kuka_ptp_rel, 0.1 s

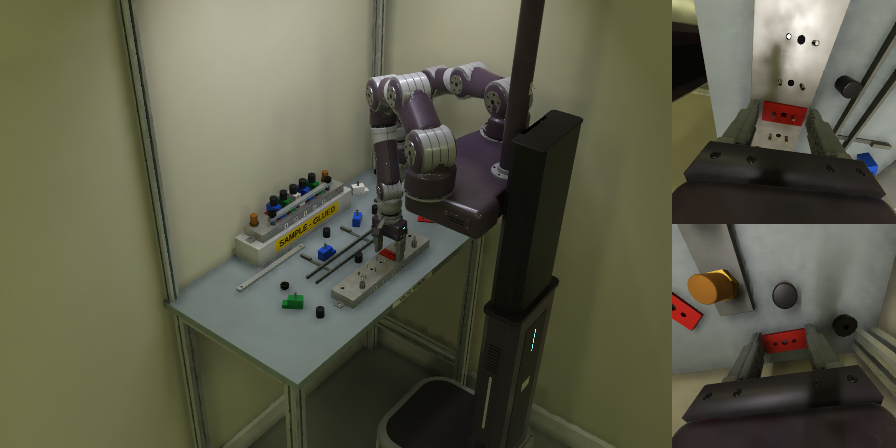R joints 19 93 6 46 0 35 70, 526 -350 13, -1 0 -100, 100 2 -1, 57. L joints -30 56 44 100 -7 -22 -52, 255 63 45, 1 -5 -100, 100 1 0, 66. Torso joints 934. Base. Camera -790 1575 1382, 53 -64 -56, -77 -64 0

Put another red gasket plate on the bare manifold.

R: PTP_REL {A1 -0.37, A2 -4.28, A3 1.86, A4 4.21, A5 -0.05, A6 -1.86, A7 -3.15}
R: GRIP(47.4)
L: PTP_REL {A1 1.54, A2 -1.87, A3 -0.59, A4 1.26, A5 1.63, A6 1.19, A7 2.44}
